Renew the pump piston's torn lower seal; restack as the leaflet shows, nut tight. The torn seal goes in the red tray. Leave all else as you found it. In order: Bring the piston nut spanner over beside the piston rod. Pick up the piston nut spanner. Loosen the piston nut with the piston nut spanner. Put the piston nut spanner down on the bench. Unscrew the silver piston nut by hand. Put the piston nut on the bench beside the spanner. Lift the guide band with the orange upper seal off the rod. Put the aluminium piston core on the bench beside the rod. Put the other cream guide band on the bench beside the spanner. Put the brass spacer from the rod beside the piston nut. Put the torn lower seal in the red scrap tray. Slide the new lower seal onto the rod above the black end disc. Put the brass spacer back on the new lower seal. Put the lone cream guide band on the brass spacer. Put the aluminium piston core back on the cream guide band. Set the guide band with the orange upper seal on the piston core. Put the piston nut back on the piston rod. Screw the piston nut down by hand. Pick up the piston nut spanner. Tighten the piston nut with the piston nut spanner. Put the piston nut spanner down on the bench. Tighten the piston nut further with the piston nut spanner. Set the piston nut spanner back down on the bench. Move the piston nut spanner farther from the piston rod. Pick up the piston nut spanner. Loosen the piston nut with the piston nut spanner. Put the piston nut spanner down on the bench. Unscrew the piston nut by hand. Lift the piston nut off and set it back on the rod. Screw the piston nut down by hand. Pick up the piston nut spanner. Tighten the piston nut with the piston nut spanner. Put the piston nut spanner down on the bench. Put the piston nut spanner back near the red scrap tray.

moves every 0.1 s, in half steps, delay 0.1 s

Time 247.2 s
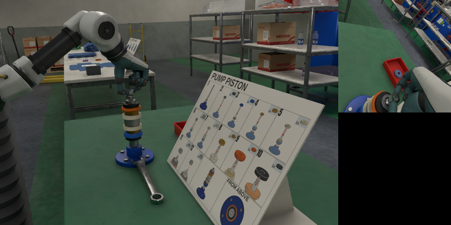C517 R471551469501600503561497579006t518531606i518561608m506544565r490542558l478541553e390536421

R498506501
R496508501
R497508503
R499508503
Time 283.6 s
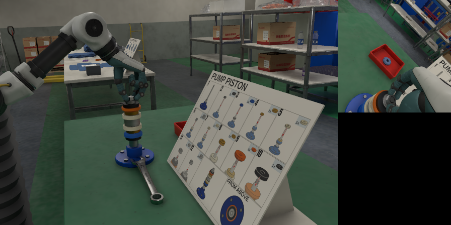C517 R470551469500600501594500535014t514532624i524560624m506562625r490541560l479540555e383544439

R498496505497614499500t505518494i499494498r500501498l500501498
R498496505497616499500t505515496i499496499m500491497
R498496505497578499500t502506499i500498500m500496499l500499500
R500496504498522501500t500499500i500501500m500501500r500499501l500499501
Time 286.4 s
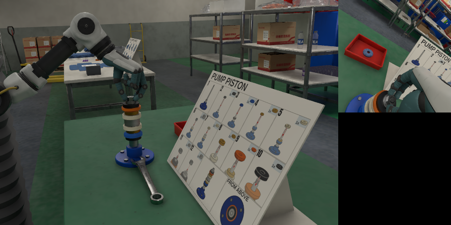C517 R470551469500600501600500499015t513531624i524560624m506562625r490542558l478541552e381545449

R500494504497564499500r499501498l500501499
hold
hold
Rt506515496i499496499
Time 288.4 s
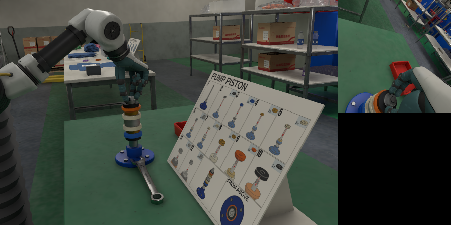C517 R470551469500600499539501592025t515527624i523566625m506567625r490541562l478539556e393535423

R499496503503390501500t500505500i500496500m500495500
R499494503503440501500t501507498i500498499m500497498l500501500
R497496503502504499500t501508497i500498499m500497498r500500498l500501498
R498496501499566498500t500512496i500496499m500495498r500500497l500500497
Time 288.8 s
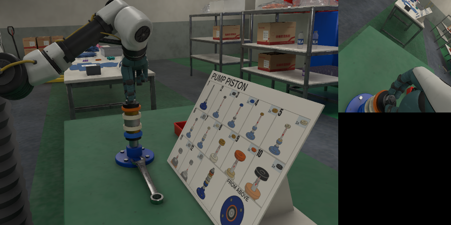C517 R471551469500600500483500599017t516531625i523562625m506563625r490540566l479539559e405528429

R496496500499604498500t500512497l501500497
R496496501500622500500t501513497i499496499m500494498r500500497
R497496503500622500500t503513496i499496499m499492497r500500497l500501498
R500496504500616500500t503513496i499495498m499491496
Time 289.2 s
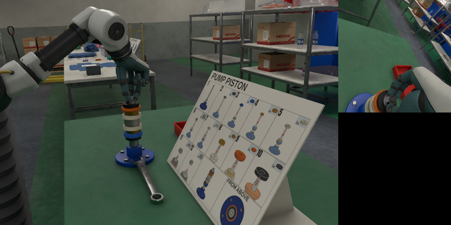C517 R470551469500600500548500588015t514533624i524561625m507564626r490540562l479539556e394534422

R500496504499612498500t503514495m499490496r500501498l500501498
R501496502497610499500t504516495i499495498r500501498
R501496502498610501500t504517495i499495499m500490496r500501498l500501498
R501496502498612501500t505518495i498494499r500501497l500501498
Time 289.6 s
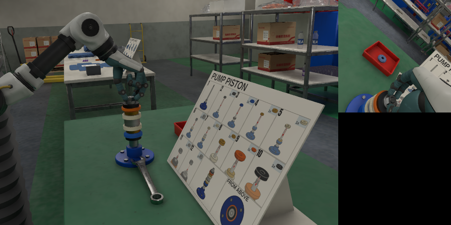C517 R470551469500600501595500532014t512533624i524560624m506563625r490541560l478541554e383543437

R499498503498616501500t506518494l500501498
R498496507498590501500t504509498i500497499m500496499r500500499l501500500
R500496506498540501500t501499500i501500499m500505502r500499502l500499501
R502498506498478501500t502496500i501502499m500507501
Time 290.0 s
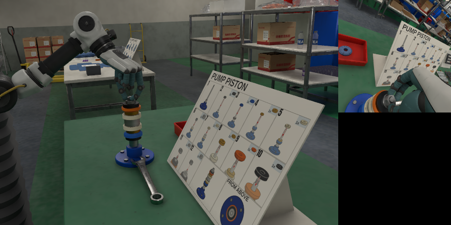C517 R470551469501600501594500466010t510534624i524560625m506558624r490542557l478541552e380544461

R501498504498432501500t502495500i500505500m500508501r500500501
R499498503498406501500i500503501
R498498501500396500500i500501500
R496498501501394502500t504501501i499497501m500495500r500499507l501498507
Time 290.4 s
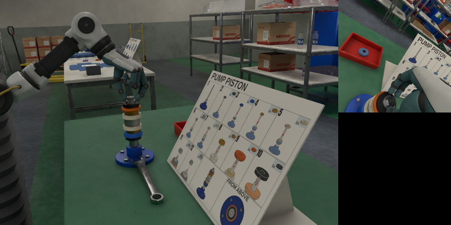C517 R471551469500600500600500510022t511528624i524564625m506567625r490541559l478541553e381545452

R496496501501394502500t503500501m500495500
R496496501501420502500m500495500
R497496503502466499500t501509498i500499499m500499499r500500501l500501500
R497498503502514499500t502519495i499493497m500494497r500500497l501501498
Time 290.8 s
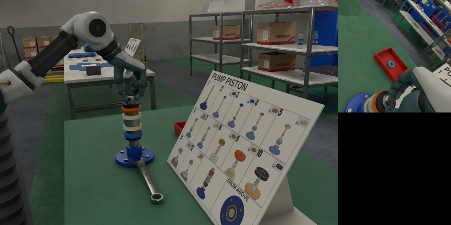C517 R471551469500600500577500564018t514528625i523562626m506562625r490540566l479539560e387541430

R497498503500546500500l501500497
R498496505500562500500t503519494i499492498m500492497r500500497l501500497
R500496504500568500500t505518494i499491497m500495498r500500497
R500498504500556500500t507516495i499493498r500500497l500500498
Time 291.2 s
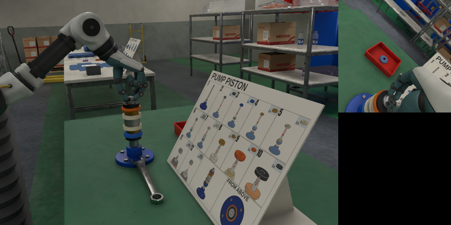C517 R470551469500600500592500539013t511532624i524560625m506560624r490540562l479539556e384543436

R499496503500532500500t508514496i499495498m499496498r500500497l500500498
Rt508512497i498497499m499497499r500501497l500501498
Rt508510497l500501498
Rt507509497m500497499r500501498l500501498
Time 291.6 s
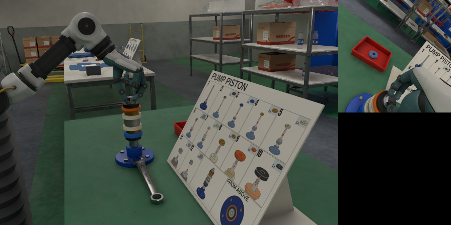C517 R470551469500600500598499521013t512532624i524561625m506561624r490540559l479540553e381545445

Rt507509498i499496499l500501498
Rt502506498i500497499m500498499l500500499
R501498502t497501500i500499500m500499500r500500501l500500501
Rt496498500i500502500m500502500
Rt497496500i500505500m500504500
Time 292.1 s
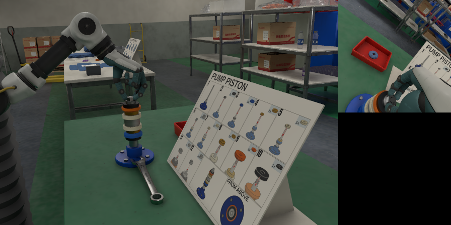C517 R470551469500600500598500520014t516531624i523560625m506561624r490541557l478541552e381545445

Rt498494500i500507500m500506500r500500501l500499501
Rr500500502l501499504
Rt501498500m500503501
Rm500502501r500500502l500499504
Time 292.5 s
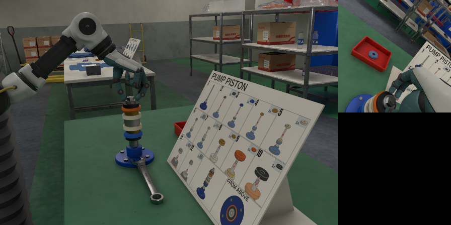C517 R470551469500600500598500520026t513525624i523567625m506566624r490541559l478540554e382545445

R496490501i500501500r500500502l500499503
R497474503l500500502
R499458503r500500502l500500502
R499452503
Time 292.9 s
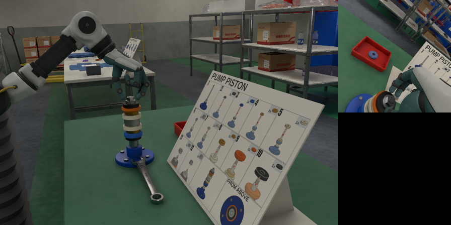C517 R470550469500600500598500520028t515525624i523568625m506568625r490541562l478539558e382544446

R498456501m501500500r500500502
R498472501r499500502
Rl501500500
Rr500500502
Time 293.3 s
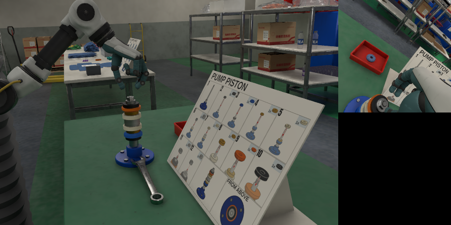C517 R470542469500600500598500520028t515525624i523568625m506568625r490541564l478539560e386543447

hold
Rt500498500i500502500m500503500
R502504493
R506514478500498500500i500502500
R516534453500496500500
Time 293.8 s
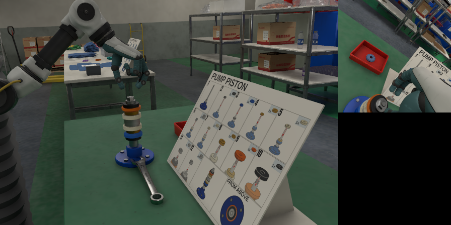C517 R471543468500600500598500520032t514524624i523570625m507570625r490541566l479539560e386543446

R524556429502494499500
R527576414504492499500
R524590413504492499500
R522598418506492498500
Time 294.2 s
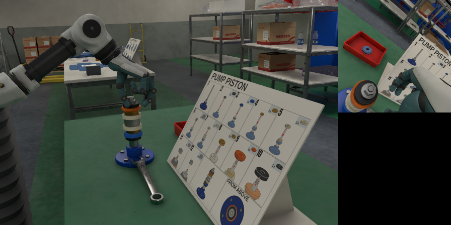C517 R476555454500600501597499525032t514523624i523571625m507571625r490541566l479539560e385540425

R522602425506492498500
R521602427506492498500
R522600429504492499500
R518582441503494497500
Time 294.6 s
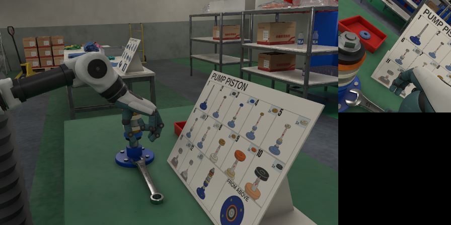C517 R480575439500600505595498530032t514523624i523571625m507571625r490541566l479539560e380536409

R512558459
R505530479501498497500
hold
hold
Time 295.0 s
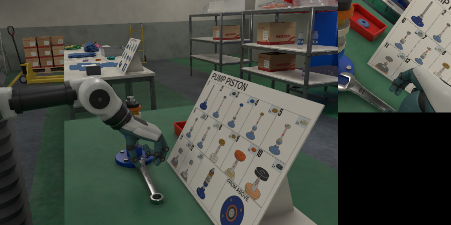C517 R483586432502600506594496533032t514523624i523571625m507571625r490541566l479539560e380534407

hold
hold
R499508503i500499500m500499500
R497520503500502500500
